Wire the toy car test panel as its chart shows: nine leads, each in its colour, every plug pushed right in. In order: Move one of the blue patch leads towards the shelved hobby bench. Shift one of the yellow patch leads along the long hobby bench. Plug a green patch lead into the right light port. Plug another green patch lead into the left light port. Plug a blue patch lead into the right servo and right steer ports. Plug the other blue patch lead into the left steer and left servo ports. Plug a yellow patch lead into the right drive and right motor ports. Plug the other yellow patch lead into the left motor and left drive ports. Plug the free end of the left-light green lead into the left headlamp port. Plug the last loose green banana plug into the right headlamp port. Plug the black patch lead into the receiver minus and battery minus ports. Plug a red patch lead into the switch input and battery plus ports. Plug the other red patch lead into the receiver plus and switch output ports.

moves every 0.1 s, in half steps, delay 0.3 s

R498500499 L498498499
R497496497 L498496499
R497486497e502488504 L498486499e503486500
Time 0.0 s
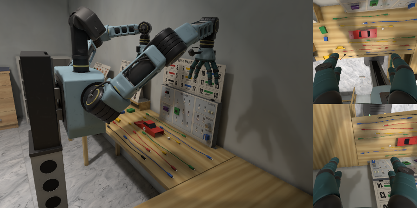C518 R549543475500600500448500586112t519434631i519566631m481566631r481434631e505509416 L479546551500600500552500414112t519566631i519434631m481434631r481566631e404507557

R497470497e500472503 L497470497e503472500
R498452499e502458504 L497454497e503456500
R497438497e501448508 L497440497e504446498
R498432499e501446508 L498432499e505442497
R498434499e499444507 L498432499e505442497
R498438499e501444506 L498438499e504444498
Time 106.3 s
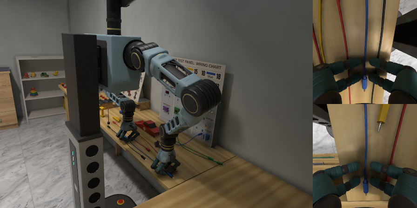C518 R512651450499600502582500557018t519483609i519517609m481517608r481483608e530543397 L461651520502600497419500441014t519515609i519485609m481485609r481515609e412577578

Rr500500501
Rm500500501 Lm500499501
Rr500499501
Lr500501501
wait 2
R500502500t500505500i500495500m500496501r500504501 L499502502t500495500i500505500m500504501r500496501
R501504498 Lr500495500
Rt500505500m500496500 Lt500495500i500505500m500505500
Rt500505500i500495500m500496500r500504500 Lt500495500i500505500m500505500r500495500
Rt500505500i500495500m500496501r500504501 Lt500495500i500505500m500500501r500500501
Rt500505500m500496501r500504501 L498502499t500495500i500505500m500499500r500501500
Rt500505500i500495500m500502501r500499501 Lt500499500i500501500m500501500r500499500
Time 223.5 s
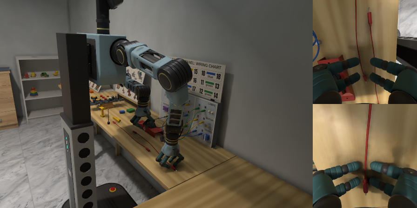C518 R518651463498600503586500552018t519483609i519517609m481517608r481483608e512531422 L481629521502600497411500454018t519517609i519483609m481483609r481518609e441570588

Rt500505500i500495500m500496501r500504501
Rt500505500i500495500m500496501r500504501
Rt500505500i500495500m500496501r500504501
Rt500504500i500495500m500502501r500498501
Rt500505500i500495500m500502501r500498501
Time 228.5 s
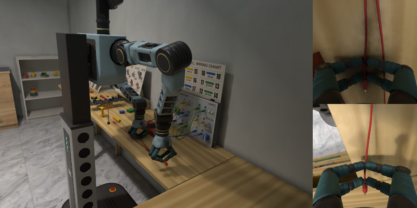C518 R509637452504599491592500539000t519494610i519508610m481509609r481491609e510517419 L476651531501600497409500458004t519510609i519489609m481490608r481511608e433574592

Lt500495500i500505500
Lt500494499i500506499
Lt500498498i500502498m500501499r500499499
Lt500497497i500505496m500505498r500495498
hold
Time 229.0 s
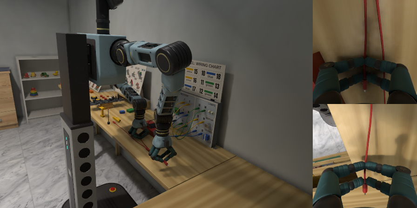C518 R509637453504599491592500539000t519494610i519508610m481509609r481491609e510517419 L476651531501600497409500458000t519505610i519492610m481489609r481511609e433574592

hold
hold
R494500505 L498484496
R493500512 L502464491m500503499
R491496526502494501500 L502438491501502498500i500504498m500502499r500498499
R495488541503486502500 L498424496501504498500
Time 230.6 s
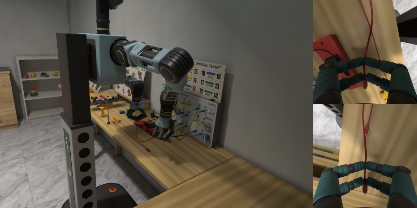C518 R508624482492600497561507579000t519494610i519508610m481509609r481491609e512523421 L471626543501600498402501480000t519505610i519492610m481491609r481509609e431565608

R427480605490492493500 L550518584503570500500
R426482604497494488500 L552520585503570500500
R426482604506496485500 L552520585501570498500
R427484603513496485500 L552520585501570498500
R436486594519496484500 L548520580501564498500e509470512
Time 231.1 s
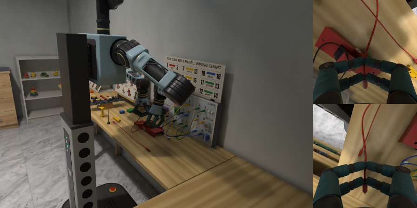C518 R495618506489599488549516586000t519494610i519508610m481509609r481491609e519552439 L480627562500600499405500531000t519505610i519492610m481491609r481509609e430555618

R447488582519494487500 L547520572501558498500
R464494566516490492500 L543520559501546498500
R479500552509486494500 L542522551501536498500
R492504541504482498500 L541524542501528498500
R502506534503478500500 L540524537500524500500
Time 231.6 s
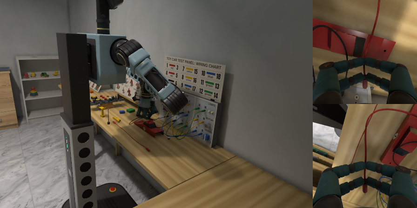C518 R483616525499600498547502588000t519494610i519508610m481509609r481491609e516566457 L490632578500600500427500568000t519505610i519492610m481491609r481509609e432550620

R505508526502480501500 L535522530500520500500
R507508520502482501500 L528518523500514500500
R503506512 L517512515501508498500
L508506506501504498500i500504498
hold
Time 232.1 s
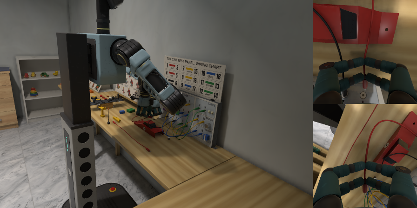C518 R483617532500600500536500593000t519494610i519508610m481509609r481491609e516568463 L497636585499600499439500579000t519505610i519492610m481491609r481509609e435550618

hold
hold
L497498500
hold
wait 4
L500500497
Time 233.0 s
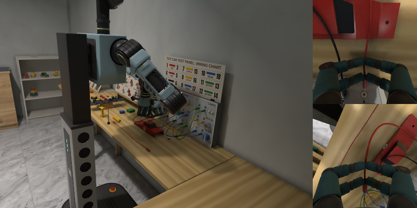C518 R483617533499600500532500595000t519494610i519508610m481509609r481491609e517568464 L499637586500600500441500581000t519505610i519492610m481491609r481509609e436551617

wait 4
L505500504504504495500
L511500508506506492500
L514502511506508492500
L514500511505506494500
L513500509
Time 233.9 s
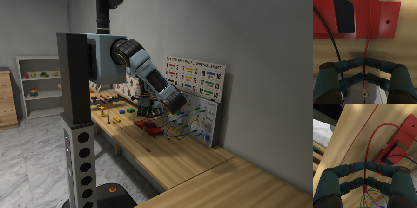C518 R483617533499600500532500595000t519494610i519508610m481509609r481491609e517568464 L500638587502600501442500581000t519505610i519492610m481491609r481509609e436551617

L513498509
hold
hold
hold
hold
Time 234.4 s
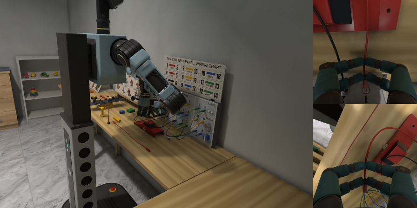C518 R483617533499600500532500595000t519494610i519508610m481509609r481491609e517568464 L503638589504600503444500583000t519505610i519492610m481491609r481509609e437551616

hold
L500498503t500494496i500509494m500507495r500493495
L502498504t500490491i500516487m500514489r500486489
L507496508t500485485i500522477m500520480r500480480
L510496507t500484483i500523473m500521477r500479477
L513498509t500486486i500521477m500518482r500481481
L514498511t500485486i500522477r500482481
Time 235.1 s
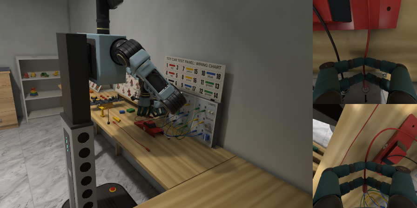C518 R483617533499600500532500595000t519494610i519508610m481509609r481491609e517568464 L503638589504600503444500583000t519505610i519493610m481492608r481508608e437551616

L516498512i500522476m500518481r500481480
L518498513t500485485i500522475m500519480
L518498513r500481479
Li500523474m500519479r500480478
R502500501 L511500508t500484484
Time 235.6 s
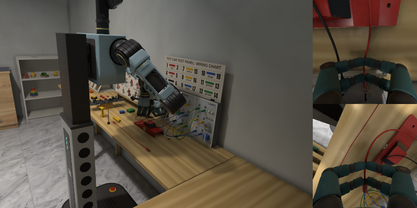C518 R483617533500600500532500595000t519494610i519508610m481509609r481491609e517568464 L504638590504600503444500583000t519504609i519493609m481493607r481507608e438551615

hold
hold
hold
L508500506t500486486i500521477m500518481r500482481
L503498502t500496493i500511488m500508491r500491491
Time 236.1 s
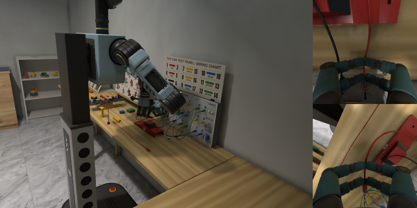C518 R483617533500600500532500595000t519494610i519508610m481509609r481491609e517568464 L505638591505600503444500583000t519504609i519493609m481493607r481507607e439551615

L500496500t500508499i500496497m500495499r500505499
L497492498t500512501i500489500m500489502r500510502
L494482495t500513502i500487501m500488503r500512502
L486472492i500490502m500491503r500511503
L465460480500494500500t500503500i500496501m500496501r500505501e485478527
L444452469499488502500r500501500
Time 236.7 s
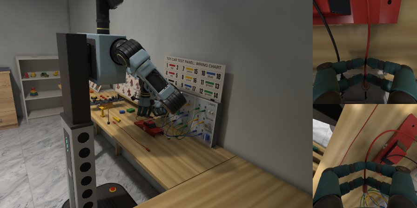C518 R484617533499600500532500595000t519494610i519508610m481509609r481491609e517568464 L505637591505600503444500583008t519513608i519489608m481488607r481512607e438551615

L415462457498476503500i500501500m500501500r500498500
R499498502498498499500 L394474449496464505500t500499500
R501494516498490499500 L379488446496456505500
R503488532500480497500 L373492446494452505500
R506478556501466498500 L370490467494452505500
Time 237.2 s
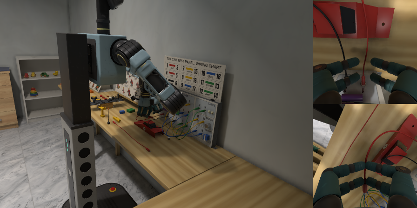C518 R483617533499600500532500595000t519494610i519508610m481509609r481491609e517568464 L496630585504600503438500578019t519518609i519482609m481482609r481518609e434547621

R508472578500454500500 L370488491495454504500
R510466594500446500500 L374484529496462505500e395480542
R513462604500440500500 L383484561498468503500e384462543
R516460606503438500500 L394482586498474503500
R516460606503436500500 L405480599499478502500
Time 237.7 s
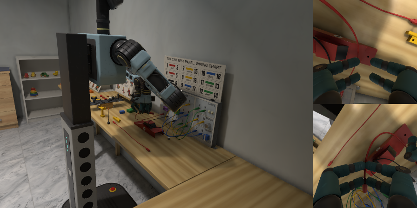C518 R485614544500600499509501600000t519494610i519508610m481509609r481491609e518567477 L468627579501600501415501553018t519517609i519483609m481483609r481517609e415548629

R518460607503436500500 L409480604499482502500
R517460605501438498500 L413480602502484501500
R519464599500442500500 L422482592502484501500
R522470588503450500500 L435484579502486501500
R525482573503460500500 L451488560
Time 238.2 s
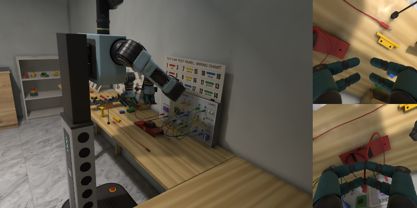C518 R488607564500600500470500595000t519494610i519508610m481509609r481491609e519562493 L451624596501600499408501540018t519517609i519483609m481483609r481517609e394540634

R532496558503472500500 L465490541502494501500
R536510546 L479492525502496501500
R538518536501492498500
R535520526
R529518519
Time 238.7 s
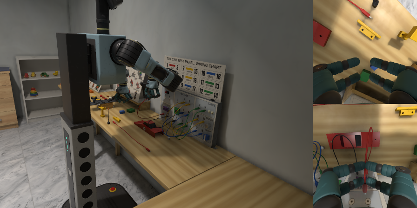C518 R493603582500600499442500582000t519494610i519508610m481509609r481491609e517554509 L439621611500600500406500533018t519517609i519483609m481483609r481517609e374531632

R519512511
hold
hold
hold
R500498497502500501500
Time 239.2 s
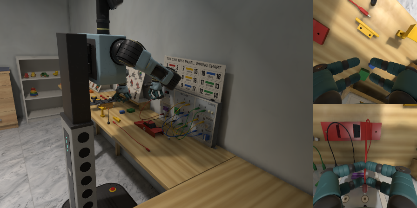C518 R499606586500600500441501581000t519494610i519508610m481509609r481491609e515553511 L438621612500600500405500532018t519517609i519483609m481483609r481517609e374531632

hold
hold
hold
hold
hold
hold
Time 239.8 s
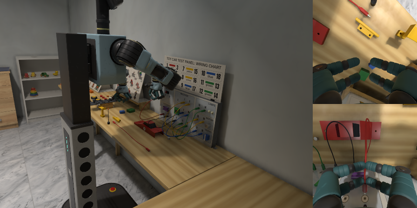C518 R499606586500600500441500581000t519494610i519508610m481509609r481491609e516553511 L438621611500600500405500532018t519517609i519483609m481483609r481517609e374531632

R499500494 L501500496
hold
hold
L500498497
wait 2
R506500502502502497500
R512500507505502494500
R516500512506502492500
R516500512
R514500511
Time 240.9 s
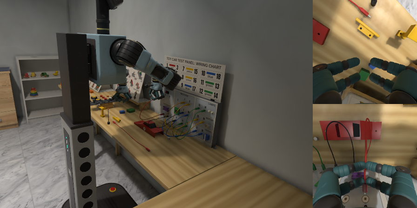C518 R500606587501600501441500581000t519494610i519508610m481509609r481491609e516553511 L438621611500600500405500532018t519517609i519483609m481483609r481517609e374531632

R512498507
R509498504501500498500
R504498501
hold
hold
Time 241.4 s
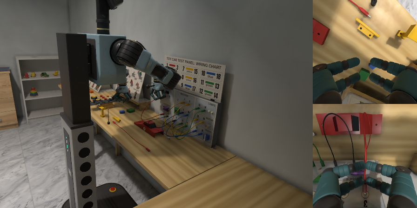C518 R503607589504600503442500581000t519494610i519508610m481509609r481491609e515552512 L438621611500600500405500532018t519517609i519483609m481483609r481517609e374531632

hold
R503498500t500504497i500493496m500495497r500505497
R504496501t500507495i500489492m500491494r500509494
R508496503t500510492i500485488m500487490r500513490
R510496503t500512489i500483484m500484486r500516486
R514498505t500513488i500481482m500483484r500517484
R515498506m500484485r500516485
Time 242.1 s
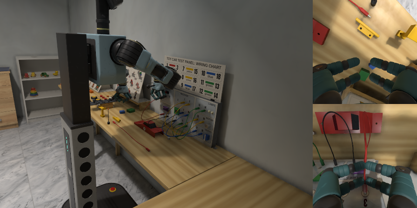C518 R503607589504600503442500581000t519494610i519507609m481509608r481491608e515552512 L438621611500600500405500532018t519517609i519483609m481483609r481517609e374531632

R516500509i500481482
R517500510t500513488i500481481m500483484r500517484
Rm500483483
R514502505t500514487i500480480r500517483
Ri500480479m500482482r500518482
